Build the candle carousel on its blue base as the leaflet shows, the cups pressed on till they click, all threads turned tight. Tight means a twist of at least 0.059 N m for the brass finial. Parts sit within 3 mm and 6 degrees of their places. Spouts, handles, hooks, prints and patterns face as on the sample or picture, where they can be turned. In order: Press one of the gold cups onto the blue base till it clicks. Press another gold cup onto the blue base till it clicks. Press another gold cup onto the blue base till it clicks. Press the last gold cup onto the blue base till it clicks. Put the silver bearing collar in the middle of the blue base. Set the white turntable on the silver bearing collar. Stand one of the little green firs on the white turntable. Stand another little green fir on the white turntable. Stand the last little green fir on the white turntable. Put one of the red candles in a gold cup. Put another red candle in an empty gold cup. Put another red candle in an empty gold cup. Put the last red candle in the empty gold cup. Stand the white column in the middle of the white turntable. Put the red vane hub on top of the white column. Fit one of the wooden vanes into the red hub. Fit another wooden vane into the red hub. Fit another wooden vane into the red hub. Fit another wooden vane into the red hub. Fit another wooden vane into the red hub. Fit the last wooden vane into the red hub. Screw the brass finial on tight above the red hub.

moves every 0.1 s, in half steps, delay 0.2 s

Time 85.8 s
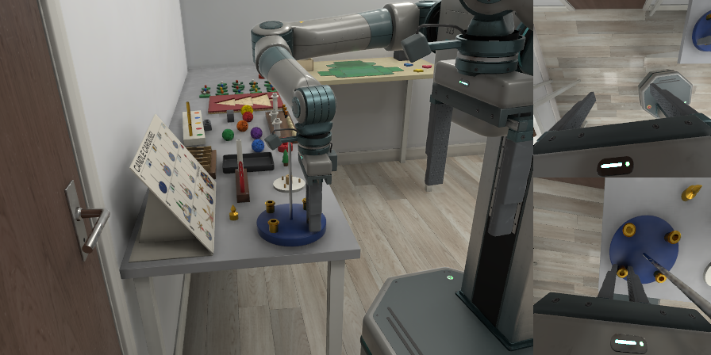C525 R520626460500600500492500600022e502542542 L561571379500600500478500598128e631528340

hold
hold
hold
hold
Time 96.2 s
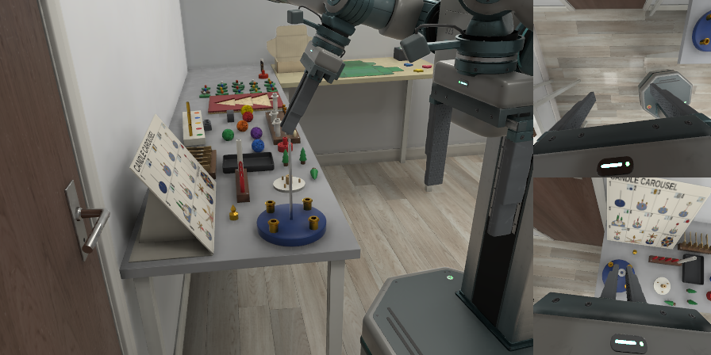C525 R507574470454589497493500600016e506504551 L560571379500600500478500598128e632528340

hold
hold
hold
hold
hold
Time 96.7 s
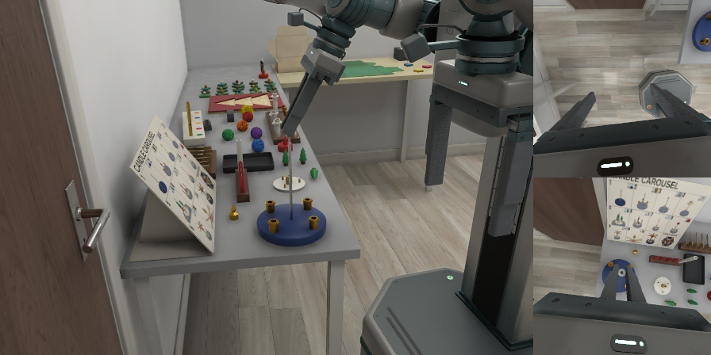C525 R507575470454589497493500600016e506505550 L561571379500600500478500598128e632528340

hold
R502498504
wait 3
R500502504
R500504504
R500510502
R502510502
R502512502
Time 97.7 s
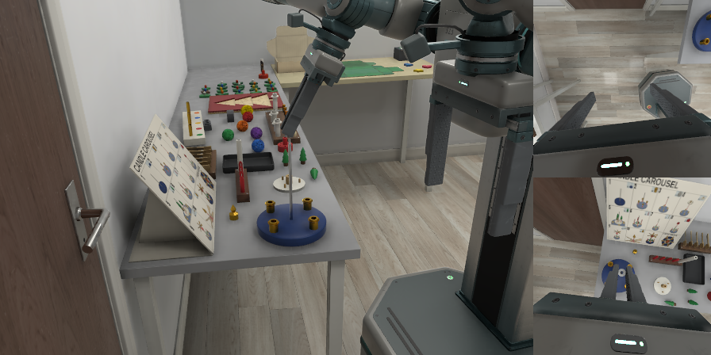C525 R507576470454589497493500600016e505505550 L561571379500600500478500598128e632528340

R502512502
hold
hold
hold
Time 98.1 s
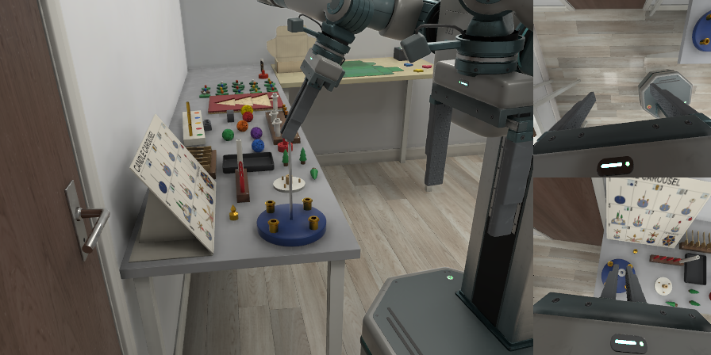C525 R507578470454589497493500600016e505506550 L561571379500600500478500598128e632528340

hold
R502500502
R502504502
R502508502
R502510502
R502512502
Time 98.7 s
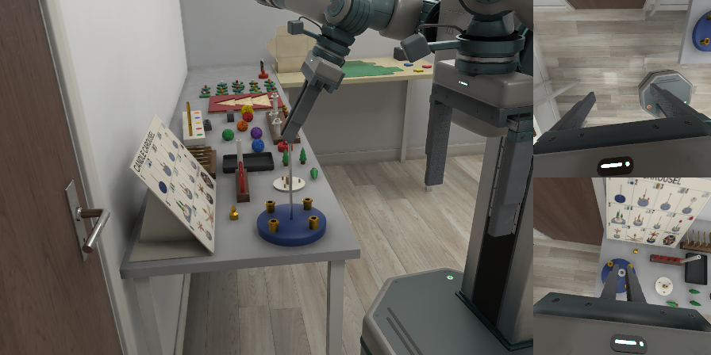C525 R507579470454589497493500600016e505507550 L561571379500600500478500598128e632528340

R502510502
R502508502
hold
hold
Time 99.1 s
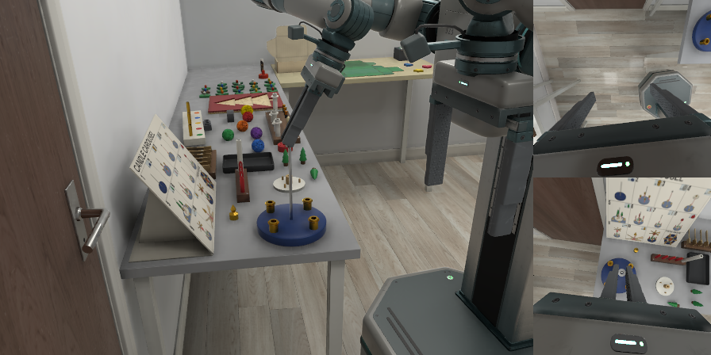C525 R507581470454589497493500600016e505508550 L560571379500600500478500598128e632528340

hold
R502522504
R502550504
R502582502
R502600502500500498500
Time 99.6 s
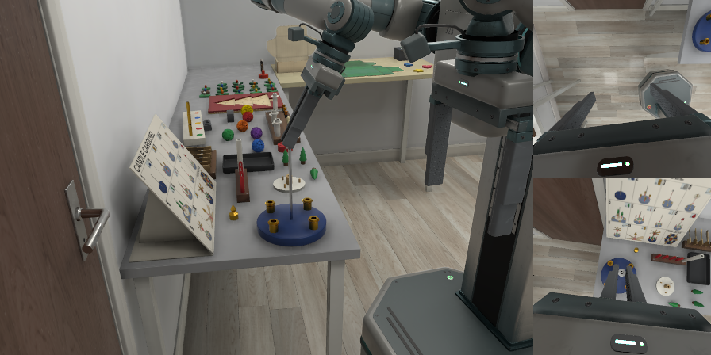C525 R507582470454589497493500600016e504509549 L561571379500600500478500598128e632528340

R502610502
R500612502
R502614502e493574486
R502610502
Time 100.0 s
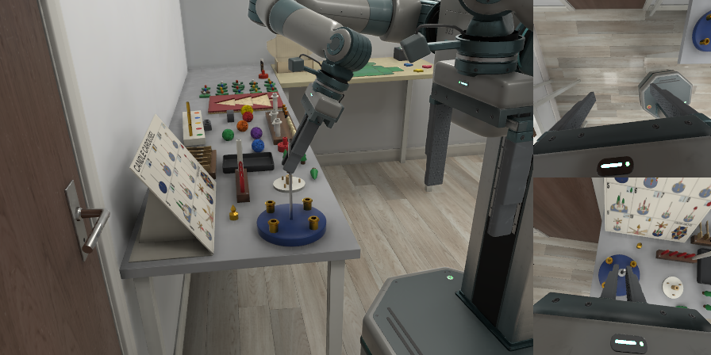C525 R507598470455589497493500600016e502520547 L560571379500600500478500598128e632528340

R504594502
R502574502
R502552504
R502536504
